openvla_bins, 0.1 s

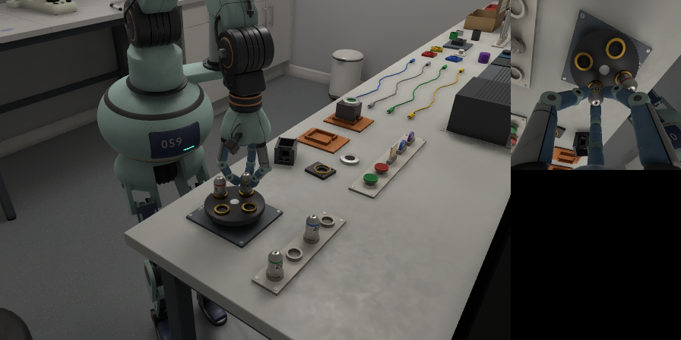R -18 14 840, -1 85 52, -72 -37 59, 21, tips 0 -18 146, 16 9 146, -17 9 146. Base. Camera 529, 0 -85 -53

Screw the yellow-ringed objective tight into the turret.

128 128 128 128 102 112 48 128 126 128 130 129 128 126 129 128 128 128 128
